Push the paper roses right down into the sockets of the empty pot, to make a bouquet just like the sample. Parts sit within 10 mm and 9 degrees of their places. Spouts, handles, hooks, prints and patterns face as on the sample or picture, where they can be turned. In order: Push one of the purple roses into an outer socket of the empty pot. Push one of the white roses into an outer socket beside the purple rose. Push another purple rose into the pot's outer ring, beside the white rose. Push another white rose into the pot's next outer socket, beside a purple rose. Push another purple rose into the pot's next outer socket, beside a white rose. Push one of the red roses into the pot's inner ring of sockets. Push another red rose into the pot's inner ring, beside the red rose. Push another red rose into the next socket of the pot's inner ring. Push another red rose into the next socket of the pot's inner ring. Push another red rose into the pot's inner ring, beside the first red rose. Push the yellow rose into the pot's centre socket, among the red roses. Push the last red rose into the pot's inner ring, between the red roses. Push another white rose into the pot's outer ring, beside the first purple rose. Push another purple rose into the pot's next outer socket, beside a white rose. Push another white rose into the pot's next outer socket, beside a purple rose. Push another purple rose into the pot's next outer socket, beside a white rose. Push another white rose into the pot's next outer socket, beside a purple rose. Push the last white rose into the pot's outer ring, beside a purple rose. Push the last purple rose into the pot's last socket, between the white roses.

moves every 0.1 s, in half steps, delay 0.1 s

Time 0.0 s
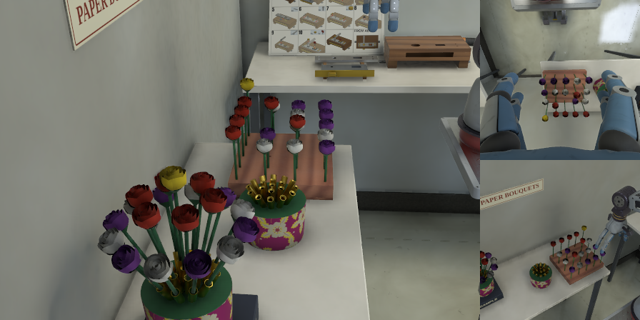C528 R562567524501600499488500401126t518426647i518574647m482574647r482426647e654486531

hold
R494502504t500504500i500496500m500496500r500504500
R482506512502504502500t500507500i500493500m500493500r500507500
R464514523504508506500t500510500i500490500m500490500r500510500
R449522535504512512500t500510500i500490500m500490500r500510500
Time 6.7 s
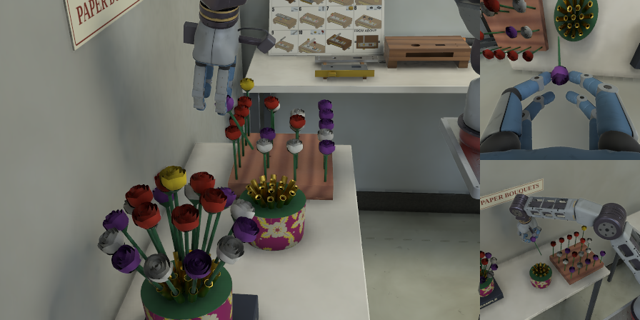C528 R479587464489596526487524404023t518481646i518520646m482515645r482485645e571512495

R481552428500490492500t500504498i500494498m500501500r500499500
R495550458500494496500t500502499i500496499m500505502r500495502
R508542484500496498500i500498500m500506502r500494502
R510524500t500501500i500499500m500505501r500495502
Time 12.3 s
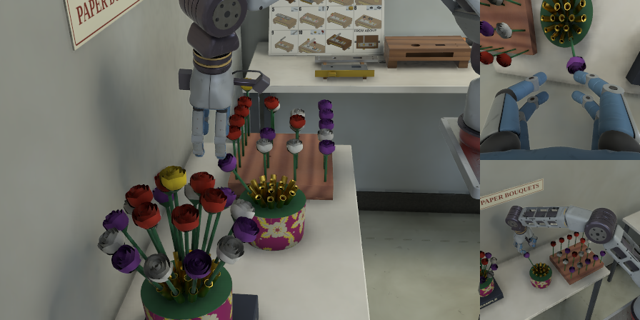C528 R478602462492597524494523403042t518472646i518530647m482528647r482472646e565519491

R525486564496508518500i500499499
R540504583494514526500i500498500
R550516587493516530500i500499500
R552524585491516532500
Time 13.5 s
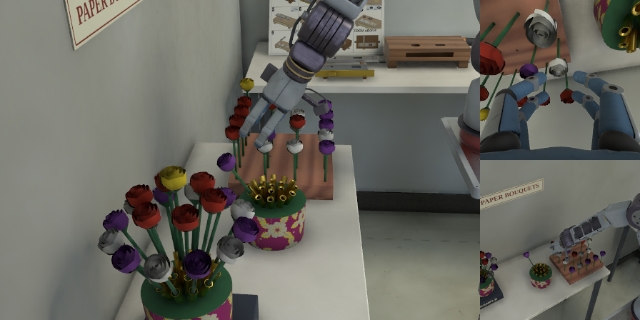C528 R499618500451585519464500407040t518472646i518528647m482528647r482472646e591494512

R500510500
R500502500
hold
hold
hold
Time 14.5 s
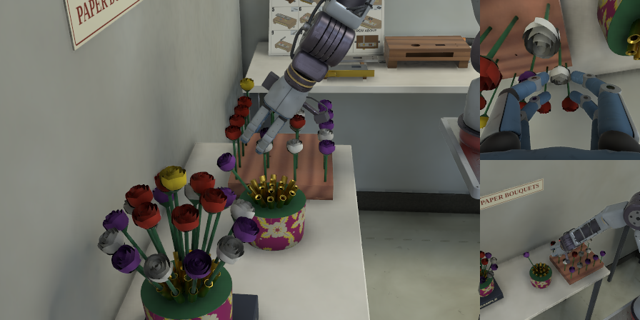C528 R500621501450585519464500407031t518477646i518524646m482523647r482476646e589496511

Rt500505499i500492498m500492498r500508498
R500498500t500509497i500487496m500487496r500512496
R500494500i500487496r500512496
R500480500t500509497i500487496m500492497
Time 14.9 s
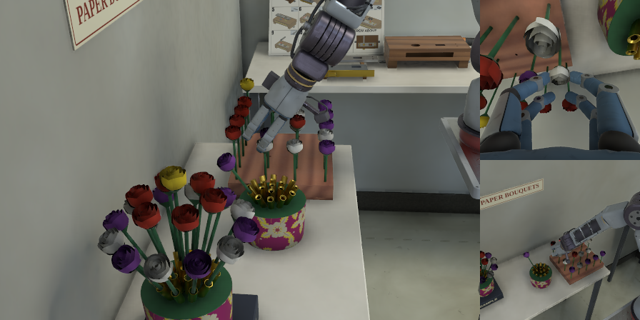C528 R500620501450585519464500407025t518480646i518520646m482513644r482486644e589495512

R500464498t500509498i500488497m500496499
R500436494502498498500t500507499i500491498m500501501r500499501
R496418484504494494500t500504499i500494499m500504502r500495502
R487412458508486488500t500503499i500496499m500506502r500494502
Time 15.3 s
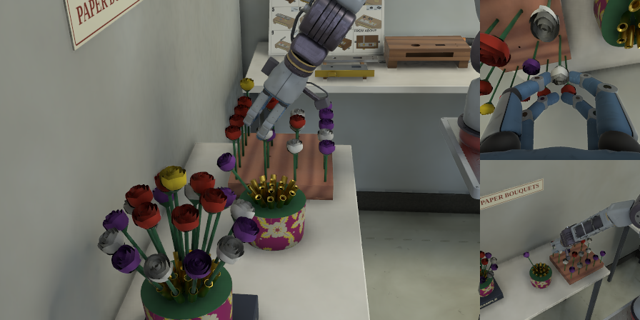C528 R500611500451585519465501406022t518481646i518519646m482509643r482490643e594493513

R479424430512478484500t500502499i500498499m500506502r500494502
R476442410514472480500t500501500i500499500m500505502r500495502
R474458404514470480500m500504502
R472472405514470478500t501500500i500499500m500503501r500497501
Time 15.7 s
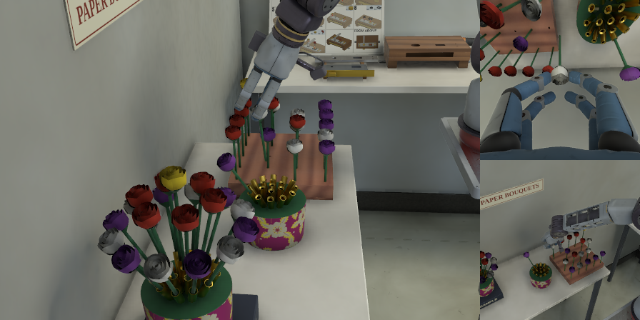C528 R496596486458589519481512403023t518481646i518520646m482516645r482484645e596492511

R474480404514468478500i500499500
R474486404516468480500m500502500r500498500
R474490402516470480500
R474494398514470480500t499500500
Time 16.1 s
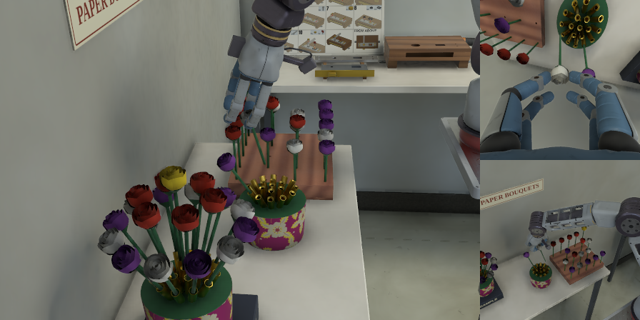C528 R491592466467592520505523403024t519480646i518520647m482518646r482481646e588499501

R474500396514470480500i500499500
R478510400512474484500
R482522412510480488500
R493528446506488492500i500500499m500501500r500499500
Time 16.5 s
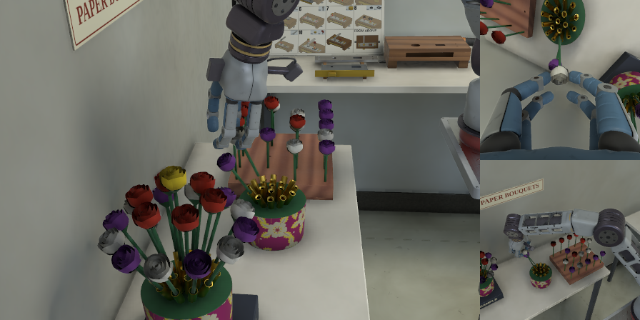C528 R486593445476594523527530409025t518480647i518521647m482519646r482481646e577511487

R502534480502492496500
R504524500500496498500
R504510502t500501500i500498500m500499500r500501500
Rt500503499i500495499m500496499r500504499
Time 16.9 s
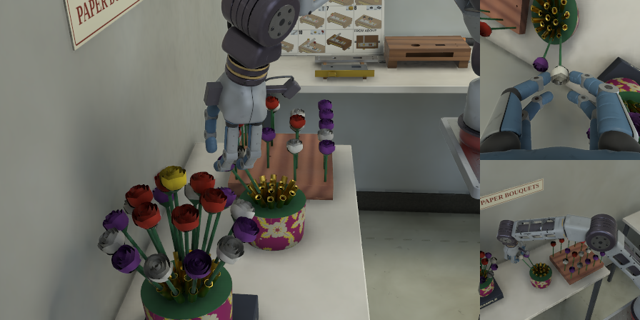C528 R486599441478594524533530411025t518480647i518521646m482520646r482480646e573517482

R500500500t500504499i500493499m500494499r500506499
Ri500495499m500496499r500504499
Rt500503499i500497499m500499500r500501500
R500500502t500502500i500498500m500502501r500498501
R496504502502500500500t500501500r500497501
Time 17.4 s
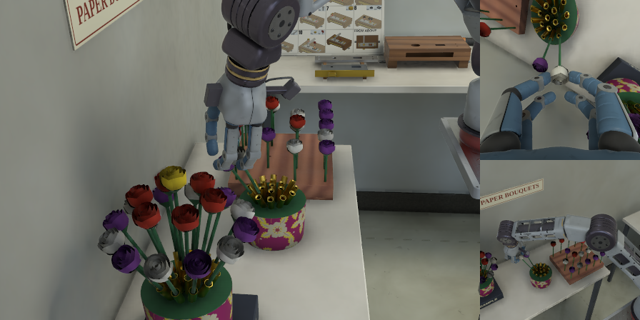C528 R486599441478594524533530411023t518480646i518520646m482515645r482485645e573517482

R492508502504498500500i500499500m500503501
R494512504m500502500
R500512506502500500500r500499500
R504512504r500499500
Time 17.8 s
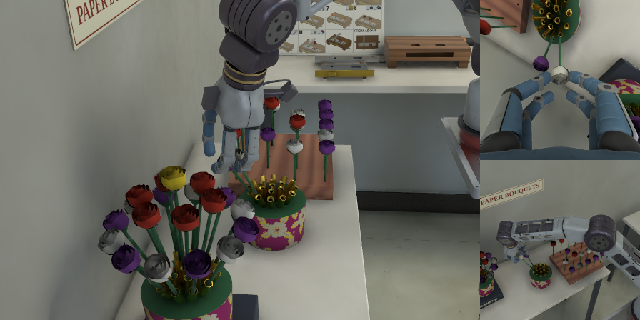C528 R485600441477594525534532411024t518480647i518520647m482518646r482482646e572518481

R504510502
R502506502
R502504502m500501500
hold
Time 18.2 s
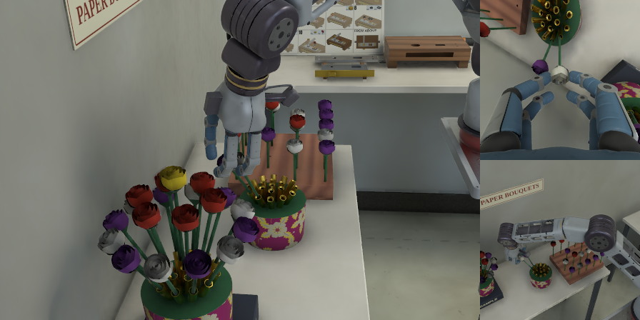C528 R486602442478594526533532411024t518480647i518520647m482518646r482481646e572518482

hold
Rr500499500
hold
Ri500497499m500498500r500502500
R500502502t500505498i500491497m500493498r500507498
R500504502t500509497i500486495m500488496r500512496
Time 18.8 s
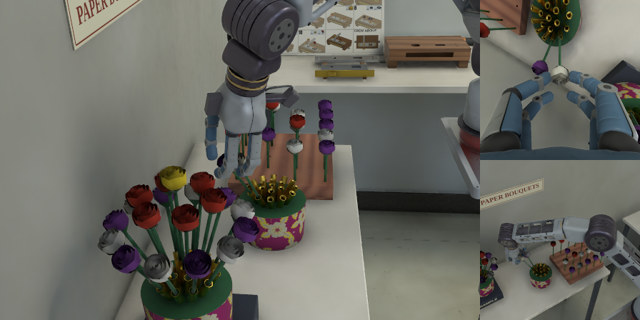C528 R486603442478594526533532411024t518480647i518520647m482518646r482482646e573518482

R502506504m500489496
R502508504t500510497i500486496r500508498
R502508504i500487496m500496499r500504499
R502508504
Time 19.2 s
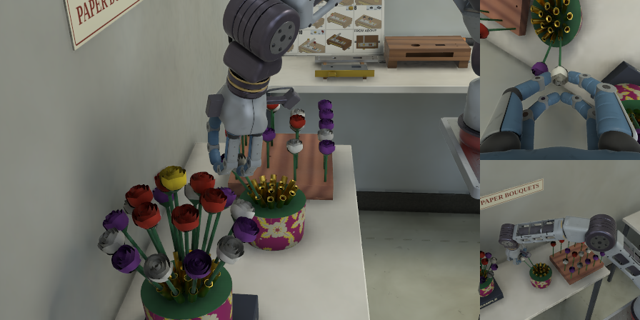C528 R486604443477594526533532411020t518482646i518518646m482507642r482493643e573518482

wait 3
Rt500504499i500494498m500499500r500501500
R500502500t500499500i500501500m500500499r500501500
R500498498m500501500r500499500
R498492496t500499500i500501500
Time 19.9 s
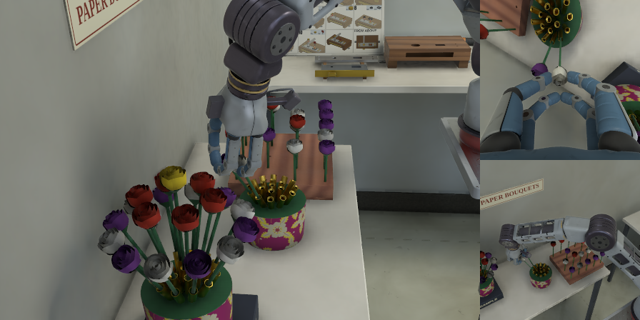C528 R486604443478594526533532411020t518482646i518518646m482507642r482493643e573518482

R492476494t500499500i500501500m500501500r500498500
R484462494t500499500i500501500m500502500r500498500
R480458508t500495500i500505500m500506501r500494501
R480466524t500492500i500509500m500514503r500486502
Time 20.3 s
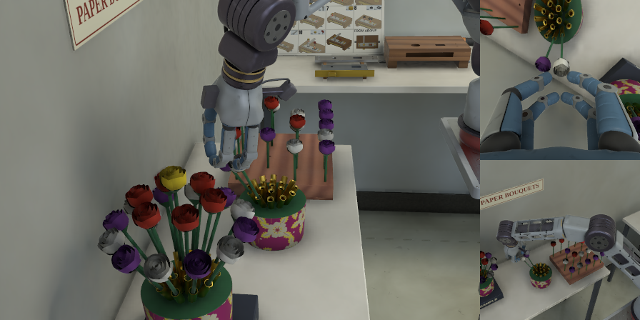C528 R484599442477594526533532411023t518480646i518519646m482509643r482491643e572518482

R489486528t500492500m500516503r500484503
R498508520t500496500m500513502r500487502
R506520512m500508501
R506520510i500501501m500504501r500496501
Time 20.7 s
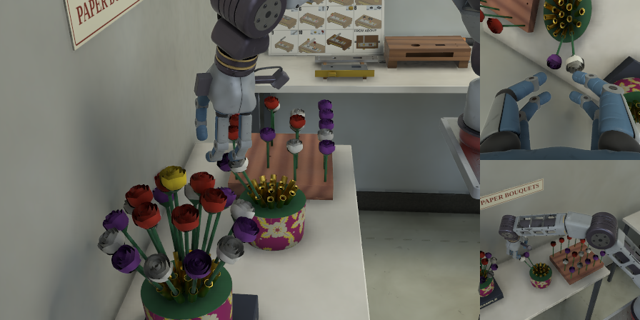C528 R482597447478594526533532411039t518472646i518527646m482523645r482476646e572517484

R506524510
R508526512
R508522510i500503501m500501500
R504518508i500503501
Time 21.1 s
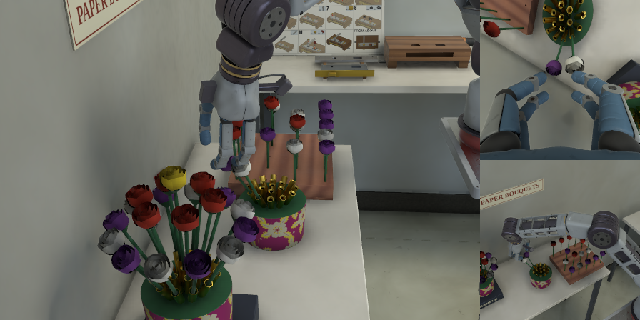C528 R484601449477594525533532411038t518472647i518526646m482527646r482472646e572516485

R502512504
Ri500504501
Ri500504502
hold
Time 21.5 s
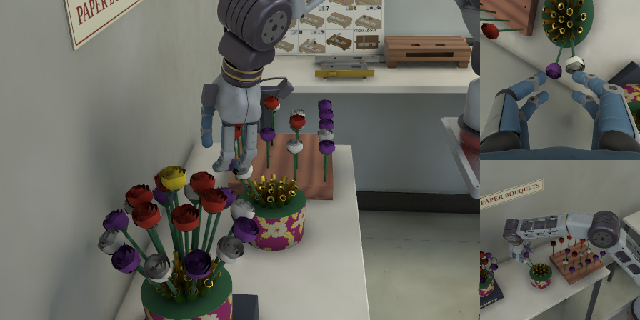C528 R484602449478594525533532411039t518472647i518527646m482528646r482472646e573515486

hold
hold
R500506502
R500502502
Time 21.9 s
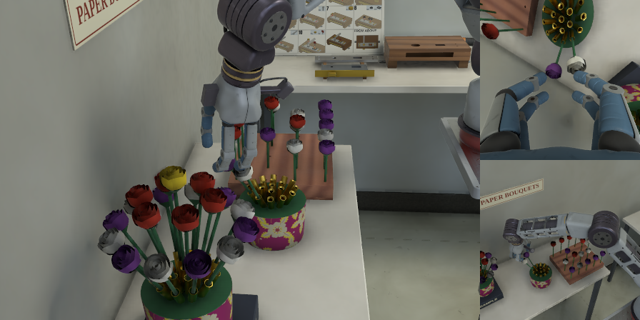C528 R484602449478594525533532411041t518472647i518529647m482528646r482472646e573515486

R498490502
R498478512498502500500
R503470542494506500500i500499499
R513472574492508500500i500498499
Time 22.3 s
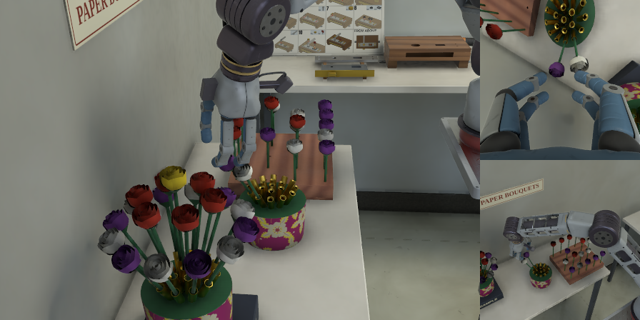C528 R484599451478594525532531411042t518472647i518531648m482528646r482472646e573515486

R522484596490510498500i500498499
R526494606488514498500
R526502610484516498500
R528508607484516498500
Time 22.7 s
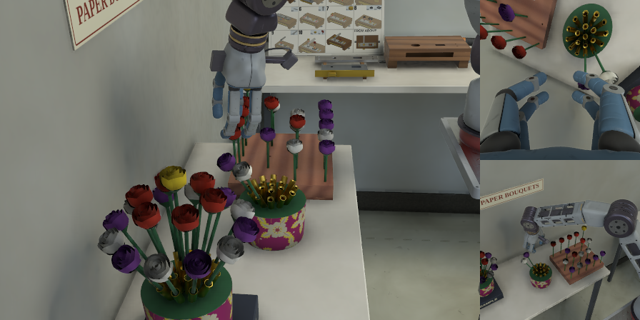C528 R488596470480596519525524406041t518472647i518529647m482528646r482472646e579505498

R528514607484516496500
R528520607484516496500
R528526605484518496500
R528534601484516496500
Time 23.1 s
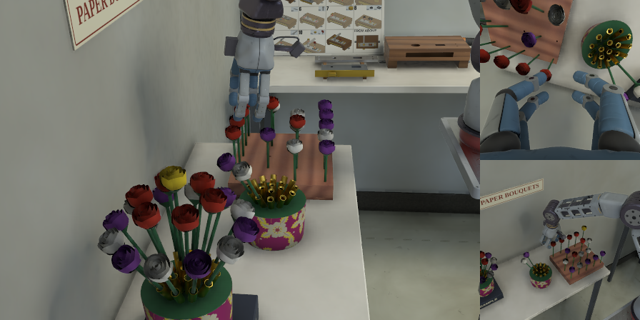C528 R494599492484598509514511402041t518472647i518529647m482528646r482472646e585497512

R526546596486514498500
R524560584488512498500
R515570556492510498500
R509572530496506498500
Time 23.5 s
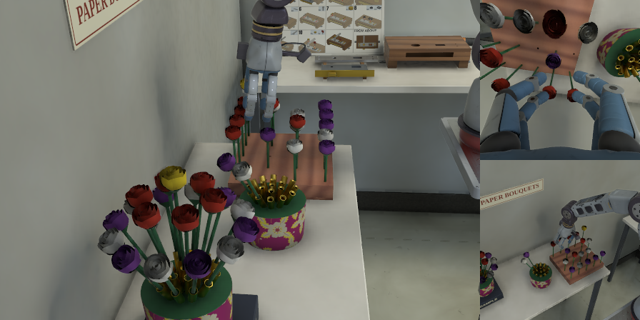C528 R500610510486599501504501400041t518472647i518529647m482528646r482472646e587495521

R502562512
R500544504
R500524500
R500510498
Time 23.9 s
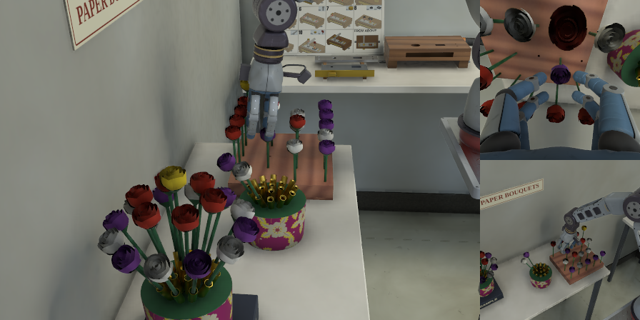C528 R500621513486599500502500400041t518472647i518529647m482528646r482472646e582498522

hold
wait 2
Rt500502500i500498500m500498500r500502500
R498502498t500505500i500495500m500496500r500505500
Ri500495500m500496500
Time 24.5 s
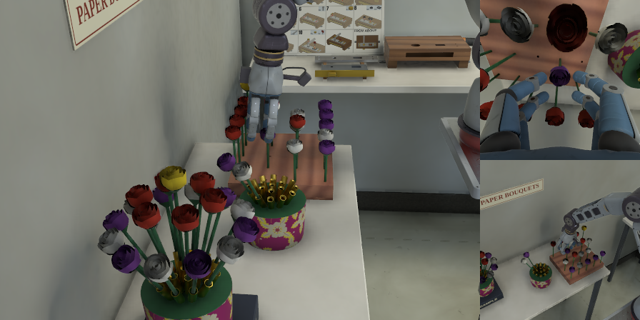C528 R500622513486599500502500400038t518473646i518528647m482527646r482473646e581498522

Rt500505500i500495500m500496500r500505500
Ri500496500m500496500
R500498500t501503499i500495499m500496499r500504499
Rt501506498i500490497m500491497r500509497
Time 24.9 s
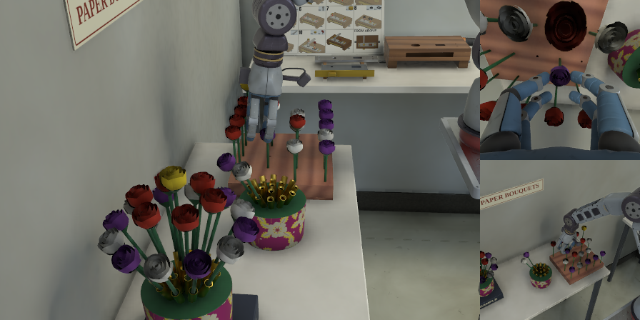C528 R500622512486599500502500400029t518478647i518523647m482523646r482478646e581498522

R500494500t500509497i500486495m500488496r500513496
R500482500i500488496r500510497
R500464500t500510497i500488496m500493498r500507498
R502438496t500509498i500489497m500498500r500502500
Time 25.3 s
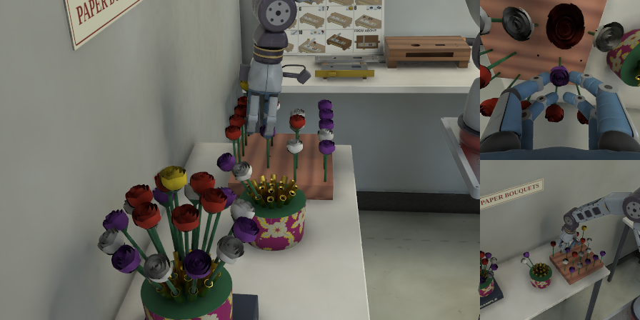C528 R500619512486599500502500400024t518480646i518520646m482511643r482490643e581498522

R500420484504498500500t500506499i500492498m500502502r500498501
R499416454508496498500t500503499i500494499m500505502r500495502
R497430424514494496500t500502499i500496499m500506502r500494502
R496446402518492496500t500501500i500497500m500506502r500494502
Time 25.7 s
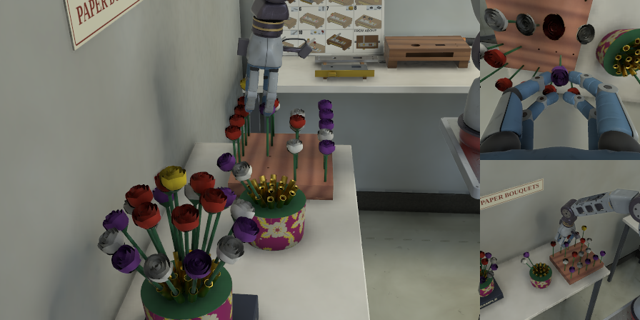C528 R500604506487599503504504400023t518481646i518520646m482513644r482489644e588494521

R496460392520490496500t500501500i501498500m500505502r500495502
R496472388522488494500t500501500i501499500m500504501r500496501
R496476386522488494500t500501500i501499500
R496484386522490494500m500502500r500498500
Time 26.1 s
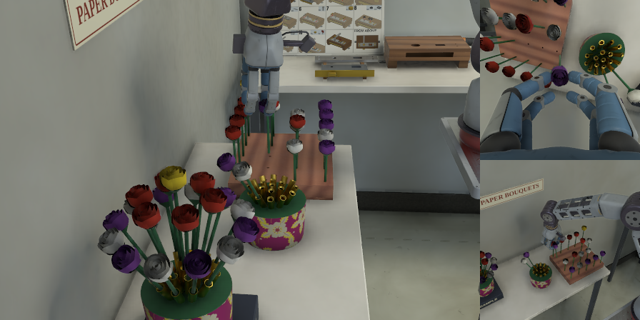C528 R499596485490598517512519402024t518480647i518520647m482518646r482483646e587497510

R496486386522490496500i501500499
R496494384524488494500t500500499i501500499m500501500
R496496384522488494500i501500500
R496502384520490496500m500501500r500499500
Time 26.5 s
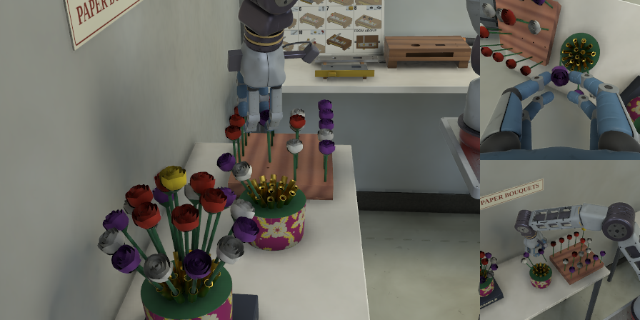C528 R498593462492594533521534408025t518480646i518521646m482520646r482482646e580506494

R498504388518490496500t500502500i500496500m500498500r500502500
R498514396516492496500t500506499i500491497m500493498r500507498
R498522414512494498500t500509497i500487495m500488496r500512496
R499530448508496498500t500507498i500490497m500493498r500507498
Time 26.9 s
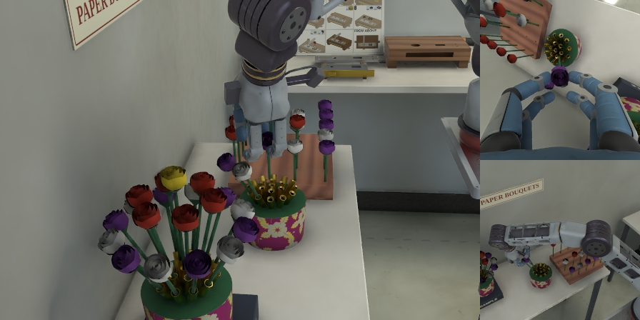C528 R498595440492590544528544415023t518481646i518520646m482516645r482485645e573521476

R502532482t500504498i500494498m500500501r500500501
R500524500502500500500t500502499i500496499m500505502r500495502
R500512502i500498500m500506502r500494502
Rt500501500i500499500m500505501r500495501
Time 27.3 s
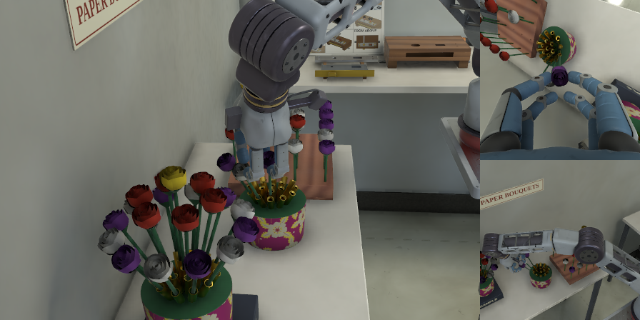C528 R498600436492588546529546416022t518481646i518519646m482514645r482487645e571528470

Ri500499500m500504501r500496501
Ri500499500
Rt500501500r500498501
Ri500499500m500502500
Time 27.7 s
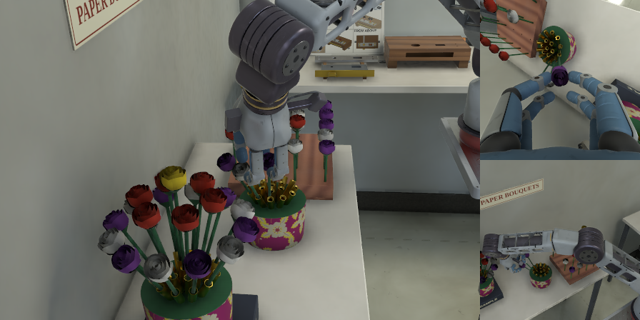C528 R498600436492588546529546416023t518481646i518520647m482519646r482483646e571529470

R498504504498502496500t500501500
R494508506498502494500t500501500i500500499r500499500
R494510508t500501500
R498510506t500500499i500499500
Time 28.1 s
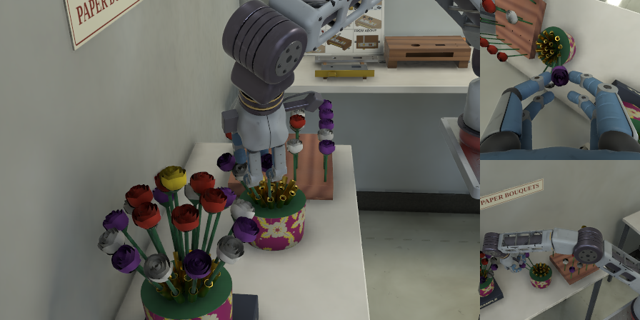C528 R497602436495589545529545416024t518481646i518521646m482520646r482482646e570529470

R500508508t500499500i500499500
R500510506
R500506504t500502500i500497499m500498500r500501499
R500504502t500503499i500495499m500497499r500503499
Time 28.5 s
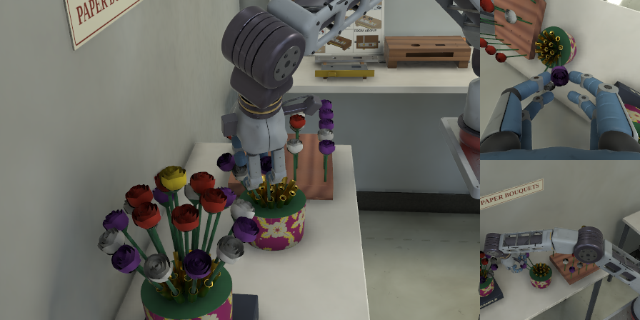C528 R497603438495589545529545416025t518480646i518521647m482520646r482481646e570529471

Ri500496499
Ri500497499m500499500r500501500
Rt500501500m500501501
Ri500498500r500498501
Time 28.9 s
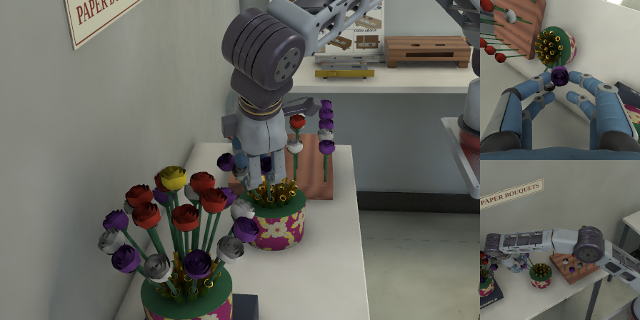C528 R497604438495589545529545416024t518481646i518520646m482518645r482484645e570529471

R500502500t500502500i500497499m500499500r500501500
Rt500506498i500492498m500494498r500506498
R500504502t500510497i500487496m500489496r500511496
R500506504
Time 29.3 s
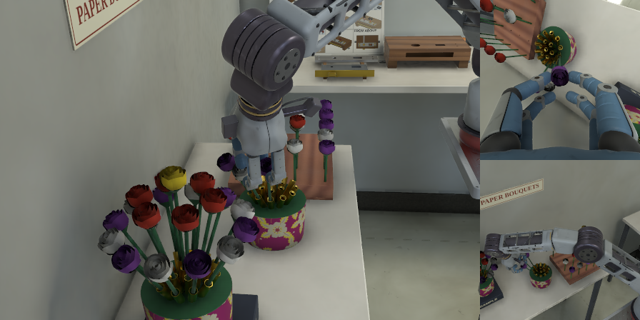C528 R497604438495589545529545416022t518481646i518519646m482516645r482486645e570529471

R500508504t500510497i500486495m500493498r500507498
R500508504t500509497r500503499
R500508504
hold
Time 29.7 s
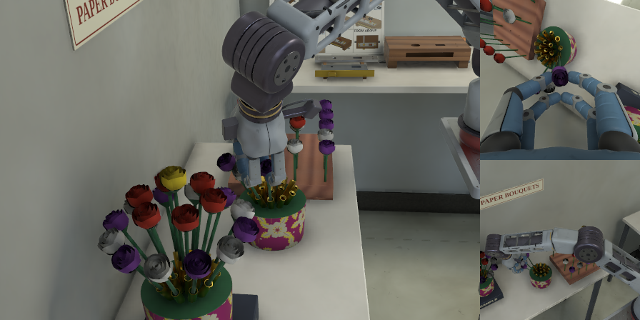C528 R497605439495589546529545416019t518483646i518518646m482508643r482494642e570529471

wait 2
R500500500t500504499i500494498m500499500
Rt500499500i500501500m500500501r500501500
R500498498m500501500r500499500
R500492496t500499500i500501500
R498474490t500499500i500501500m500501500r500498500
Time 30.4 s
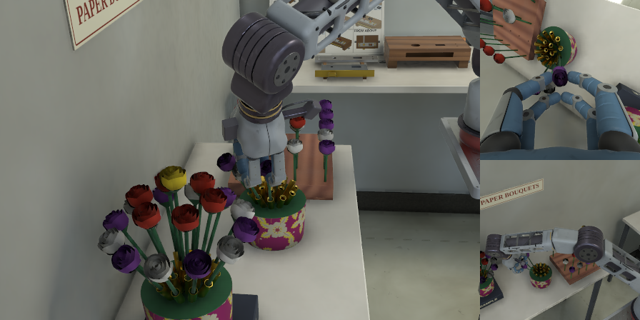C528 R497605439495589546529545416021t518482646i518519646m482508643r482493643e570529471

R496458490t500499500i500501500m500502500r500498500
R490454504t500495500i500505500m500506501r500494501
R486462522t500491500i500509500m500514502r500485502
R490484526m500515502r500484503
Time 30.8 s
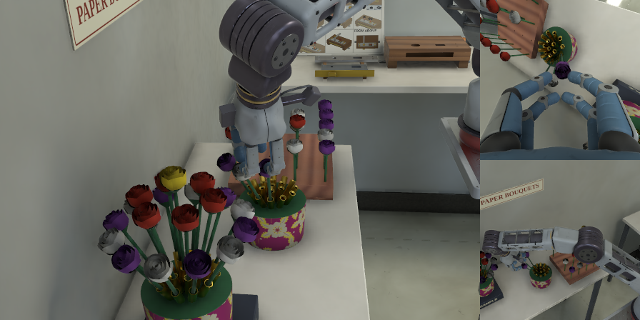C528 R496598438495589545530545416025t518480646i518521646m482511643r482491643e570529471

R498506520m500512502r500487502
R500518514i500501501m500507502r500492502
R500520512m500504501
R500522512
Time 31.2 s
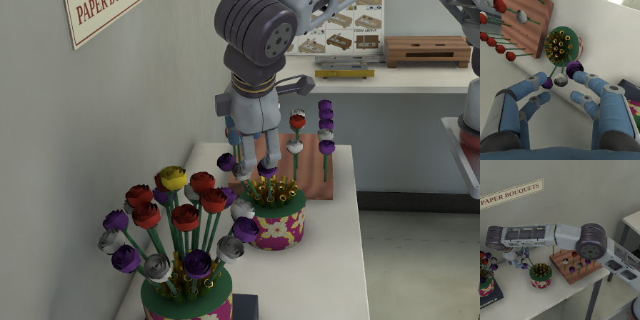C528 R495598442495589545529545416040t518473646i518528646m482526646r482475646e570526474

R500524514i500501501
R500522512i500502501r500499500
R500518508
hold
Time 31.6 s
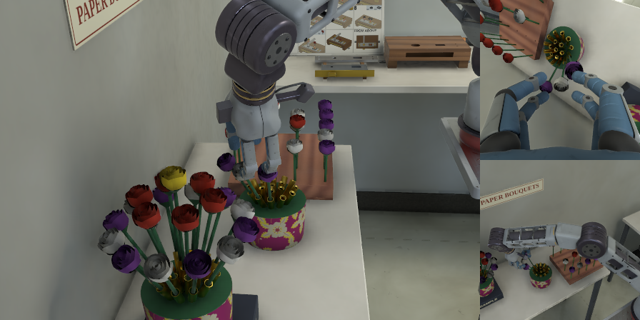C528 R495601444495589545529545415038t518472646i518527646m482528646r482473646e570526475

R500506504i500503501
hold
Ri500503501
hold
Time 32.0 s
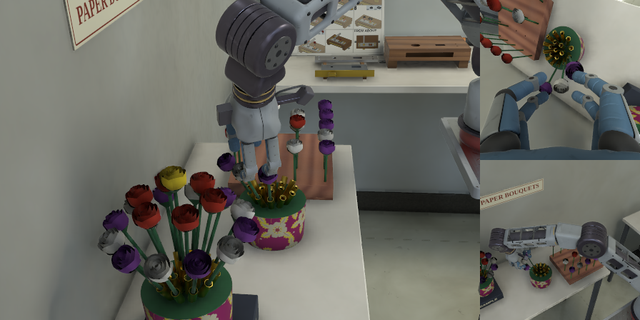C528 R495602445495589545529544415039t518472646i518527646m482528646r482472646e570525475

R500492500i500503501
R504482502498498500500
R512478526492496500500i500501500
R523486558486494502500i500499500
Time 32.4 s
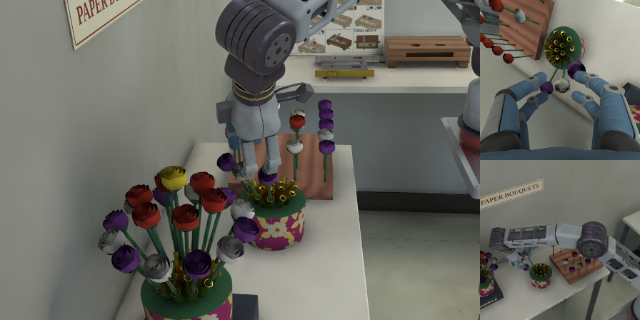C528 R496601445495589545530544415042t518472646i518530647m482528646r482472646e570525476

R532500585480490502500
R536510595476486500500i500498499
R536518599472484501500i500499499
R536524597470484501500i500499500
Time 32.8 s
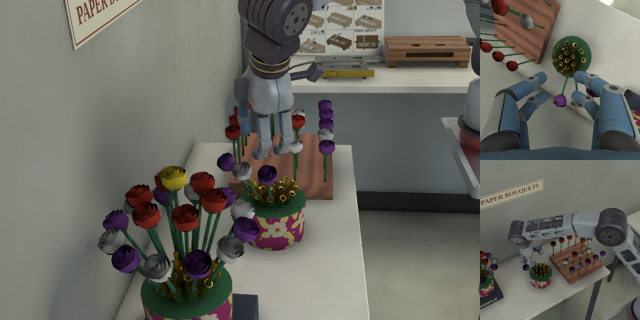C528 R501600460492594533535533412041t518472646i518529647m482528646r482472646e579508490

R534530597470486501500
R532534595470486501500
R532540593472486501500
R530544589474486500500
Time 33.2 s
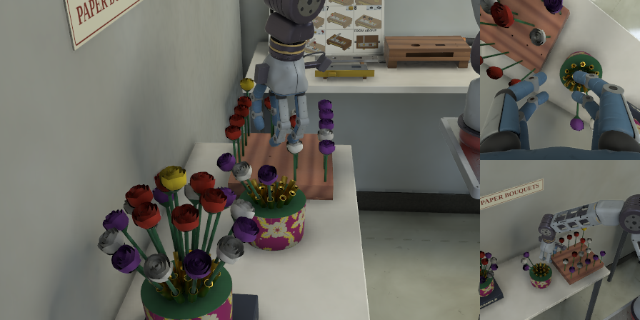C528 R508606479489599510544515411040t518472646i518528647m482528646r482472646e589496508

R525550574480488500500
R517552556486492500500
R509548530492496500500
R504540512496498498500
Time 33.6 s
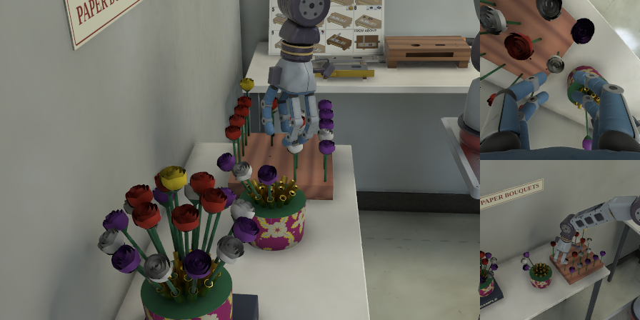C528 R513616494487599494551502414040t518472646i518528647m482528646r482472646e592493517

R502524500
R500512500
hold
hold
